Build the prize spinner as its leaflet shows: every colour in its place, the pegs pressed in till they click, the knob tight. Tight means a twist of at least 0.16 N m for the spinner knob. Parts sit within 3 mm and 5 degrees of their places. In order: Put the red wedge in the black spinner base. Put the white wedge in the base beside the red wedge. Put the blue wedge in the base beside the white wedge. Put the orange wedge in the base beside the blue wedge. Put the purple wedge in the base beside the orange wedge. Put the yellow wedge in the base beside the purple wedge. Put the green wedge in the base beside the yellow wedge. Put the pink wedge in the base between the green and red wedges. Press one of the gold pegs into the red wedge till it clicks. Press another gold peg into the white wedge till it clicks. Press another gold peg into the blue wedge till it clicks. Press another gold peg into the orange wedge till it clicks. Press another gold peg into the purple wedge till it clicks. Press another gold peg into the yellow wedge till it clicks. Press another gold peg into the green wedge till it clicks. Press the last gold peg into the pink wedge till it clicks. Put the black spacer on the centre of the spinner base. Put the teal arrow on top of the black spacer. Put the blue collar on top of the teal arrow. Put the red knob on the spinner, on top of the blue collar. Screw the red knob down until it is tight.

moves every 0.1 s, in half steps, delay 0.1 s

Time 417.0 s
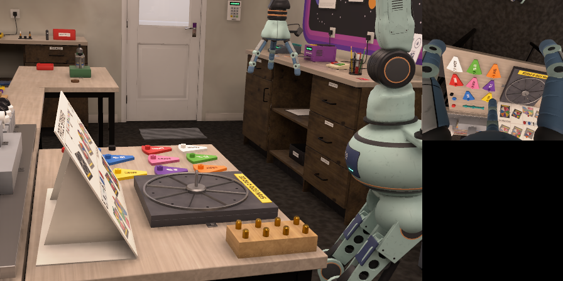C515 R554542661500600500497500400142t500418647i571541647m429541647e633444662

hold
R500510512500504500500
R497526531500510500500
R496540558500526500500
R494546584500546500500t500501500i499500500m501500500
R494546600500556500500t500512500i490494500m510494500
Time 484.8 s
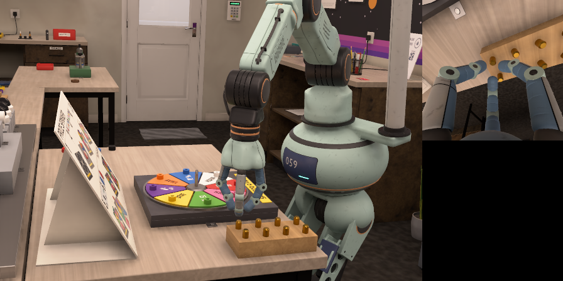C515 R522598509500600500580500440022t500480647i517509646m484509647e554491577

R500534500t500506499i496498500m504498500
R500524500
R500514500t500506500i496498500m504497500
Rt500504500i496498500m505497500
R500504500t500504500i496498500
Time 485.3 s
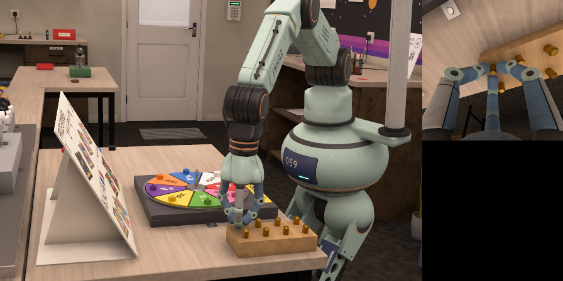C515 R521605509500600500580500440013t500486646i513507647m487507647e553495575

Rt500502499i497498498m504498498
Rt500507496i491495494m509495494
Rt500511493i485491490m515491489
Rt500509495i488493493m512493492
R502496499
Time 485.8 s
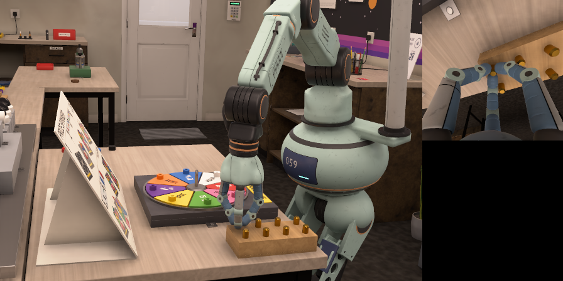C515 R521605509499600500580500440008t500489646i511506646m490506646e553496575

R502478499i488494493
R500458500
R499444503
R500440509
R503448537
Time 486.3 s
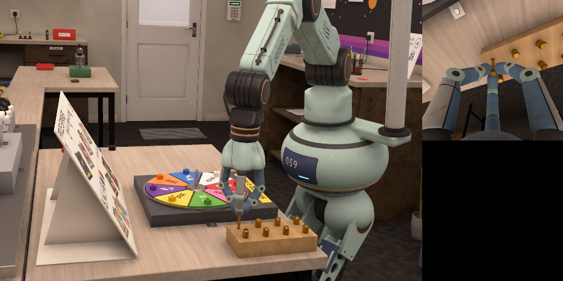C515 R522596509499600500580500440008t500489646i511506646m490506646e554491577

R504462571
R504474601
R503486615t500510495i486493492m513492492
R505494619t500511494i484492491m515491491
R506498621t500513493i483491489m517490489
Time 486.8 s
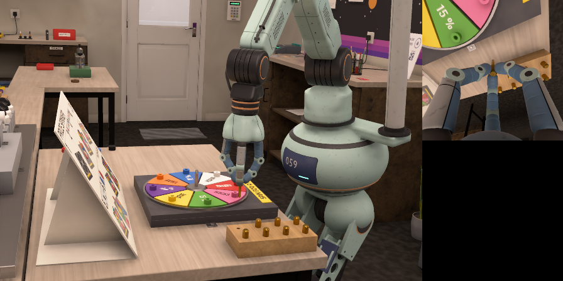C515 R522588530499600499580500440008t500489646i511506646m490506646e556474591

R504500622
R505502619
R506506616
R505508610
R503512586
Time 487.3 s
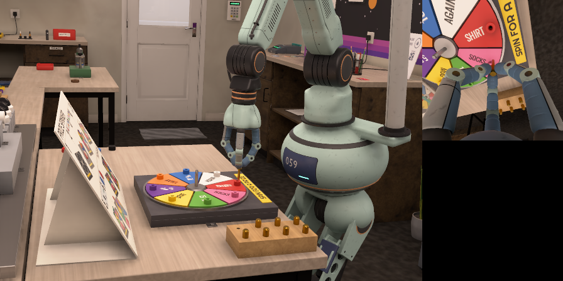C515 R524589565499600499580500440007t500489645i511506645m490506646e558461608

R504512555
R501508527t500510495i486493492m514492491
Rt500508496i488495494m512493493
hold
hold
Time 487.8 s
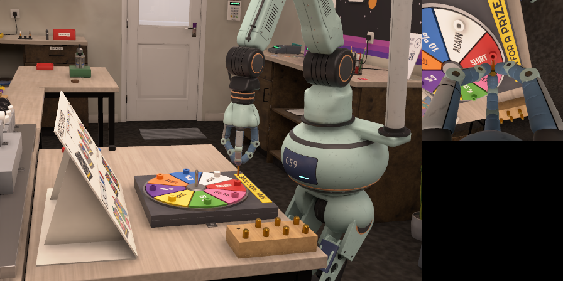C515 R524591575499600500580500440008t500489646i511506646m490506646e558458613

Ri488494493
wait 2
R500510500t500512494i484492490m516491490
R500520500t500512493i483491489m517490489
R498522501
R498520501t500512493
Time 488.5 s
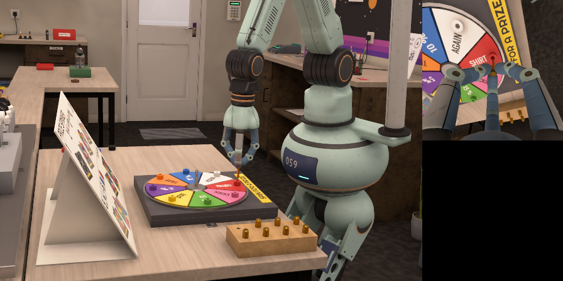C515 R524593575500600500580500440007t500489645i511506645m490506646e557459612

R500522500
R502528499
R500532500
R500534500t500514493i481490488m519489487
R500534500t500516491i479489486m522488485
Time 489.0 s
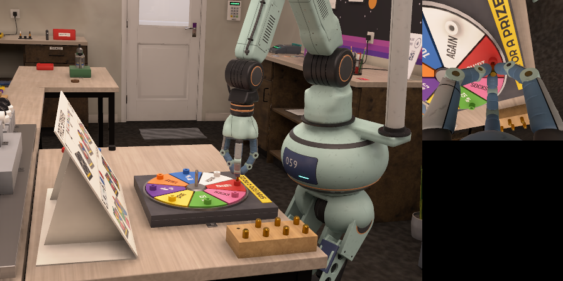C515 R524600575499600500580500440007t500490645i510506645m490506645e554463608

R501536502t500518490i477487484m524487483
R500526500
hold
R500512500
R500502500
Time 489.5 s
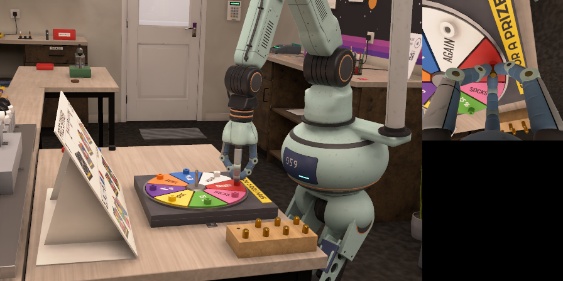C515 R524603575499600500580500440006t500490645i510505644m490505645e552464607

R500498500
R500494500
hold
Rt500516490i479488485m522488484
Rt500518489i476487483m524486482
hold
Rt500514492i481490488m519489488
R500498500t500505498i493496497m507496497
R500500500t500499500i501500500m499501500
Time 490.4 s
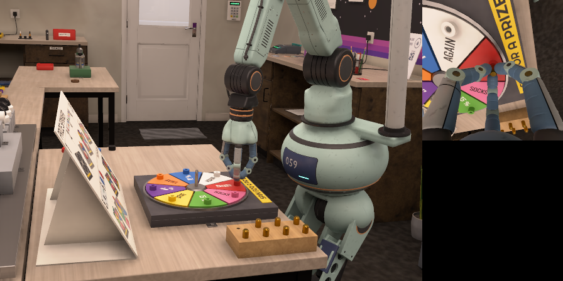C515 R524602575499600500580500440008t500489646i511506646m489506646e552464607

Rt500497500i503501500m497501500
R502496499t500496499i503502499m497502499
R502476495
R503460480t500498500i501501500
R509462442t500497501i501501501m498501501
R513472401i502501501m498501501
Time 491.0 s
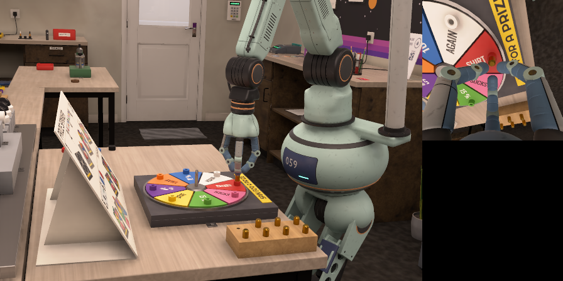C515 R525596572499600500580500440016t500484645i514508645m486508645e555462609

R514484379t500497501m498501501
R515494372i501501501
R518500368
R518504368
R517510371
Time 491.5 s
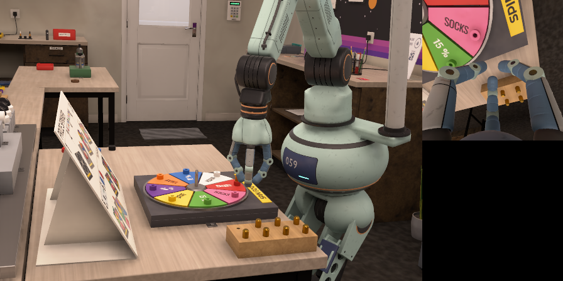C515 R529593539499600501580501440021t500481646i516509647m484509646e558469595

R515514377
R514514403
R510512432
R504506466
R500502488
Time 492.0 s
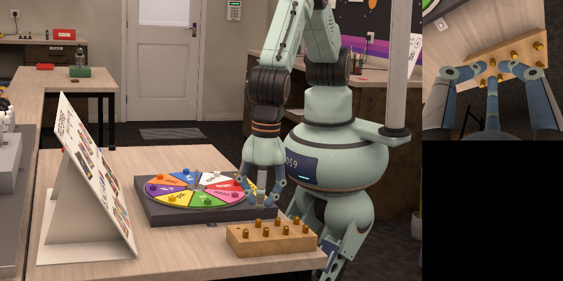C515 R533596514500600501580501440021t500481646i516509647m484509646e559484579

hold
hold
hold
R498516501
R498532501
R498538501
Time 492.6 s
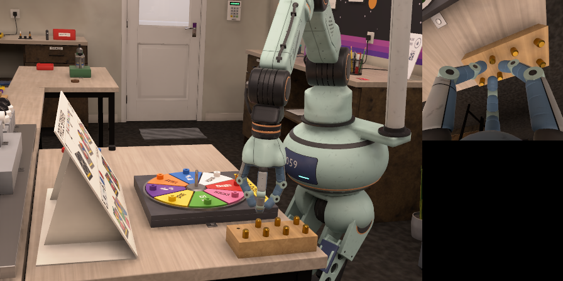C515 R533597512499600500580500440021t500481646i516509647m484509646e559485578

R500534500t500504500i495497500m504498500
R500526500
R500516500t500505500i495497499m504498500
Rt500504500i495497499m504498500
R500502500t500504500i497498500m504498500
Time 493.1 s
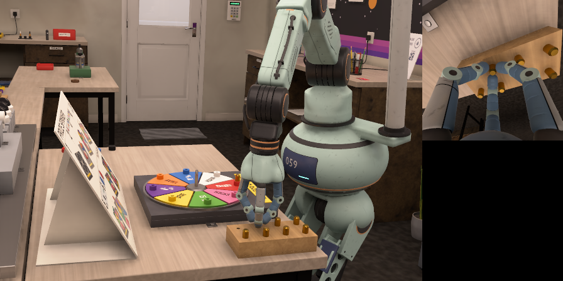C515 R532605512500600500580500440013t500485646i512507647m487507646e558490576

Rt500502499i496498498m504498498
Rt500508496i489494493m511494493
Rt500513492i482490488m517490488
Rt500514492i482490488m517490488
R500496500
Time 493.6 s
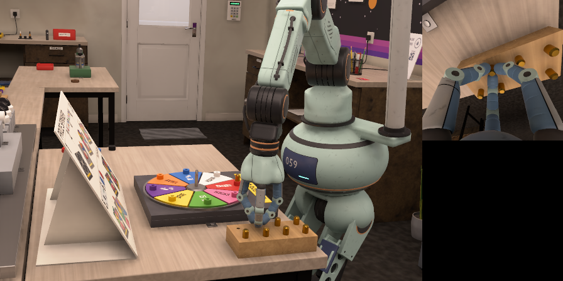C515 R532605512500600500580500440007t500488646i509505646m490506646e558490576

R500480500t500512493i483490489
R500460500
R499444503
R497438511
R489446541500502500500
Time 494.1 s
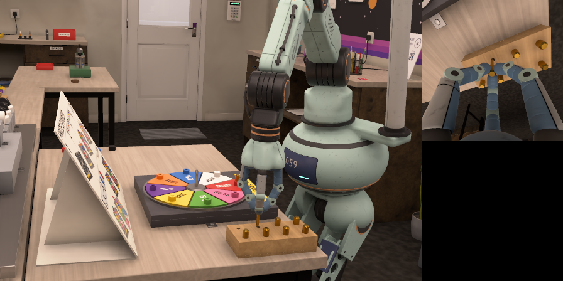C515 R532596512499600500580500440007t500488646i509505646m490506646e559486578

R481462575
R473478603500504500500
R469486616
R468492619502504499500
R468496619502504499500
